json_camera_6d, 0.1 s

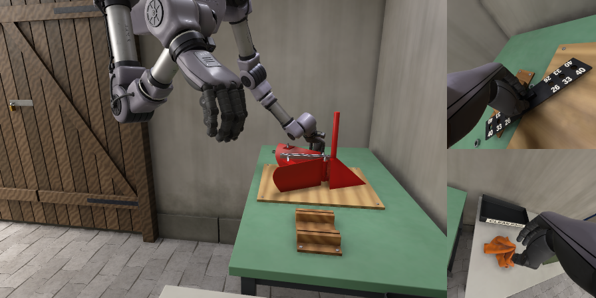R -2 -31 520, 2 96 29, 72 19 -67, 27, tips 15 26 125, 22 68 126, 5 68 125, -13 68 121, -33 69 109. L 455 50 1452, 2 96 29, -70 22 -68, 6, tips 15 -34 124, 21 -56 125, 5 -55 126, -11 -51 122, -29 -51 109. Base. Camera 516, -3 -96 -29
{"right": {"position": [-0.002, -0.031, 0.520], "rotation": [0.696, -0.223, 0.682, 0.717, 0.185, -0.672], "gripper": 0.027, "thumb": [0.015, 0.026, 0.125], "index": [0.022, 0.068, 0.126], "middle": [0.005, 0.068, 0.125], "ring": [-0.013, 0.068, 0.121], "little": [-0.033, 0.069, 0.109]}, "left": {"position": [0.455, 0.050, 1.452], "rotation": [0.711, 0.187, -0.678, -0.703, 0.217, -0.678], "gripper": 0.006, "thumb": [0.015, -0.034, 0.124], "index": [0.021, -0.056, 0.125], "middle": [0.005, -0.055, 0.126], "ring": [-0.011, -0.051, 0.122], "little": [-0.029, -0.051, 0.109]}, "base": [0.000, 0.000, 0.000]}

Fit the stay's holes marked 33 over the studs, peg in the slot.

{"right": {"position": [-0.002, -0.031, 0.520], "rotation": [0.696, -0.223, 0.682, 0.717, 0.185, -0.672], "gripper": 0.027, "thumb": [0.015, 0.026, 0.125], "index": [0.023, 0.068, 0.126], "middle": [0.005, 0.068, 0.125], "ring": [-0.013, 0.069, 0.122], "little": [-0.033, 0.068, 0.109]}, "left": {"position": [0.455, 0.049, 1.452], "rotation": [0.712, 0.187, -0.677, -0.702, 0.217, -0.678], "gripper": 0.000, "thumb": [0.017, -0.048, 0.119], "index": [0.021, -0.048, 0.122], "middle": [0.005, -0.050, 0.123], "ring": [-0.011, -0.049, 0.121], "little": [-0.029, -0.051, 0.109]}, "base": [0.000, 0.000, 0.000]}
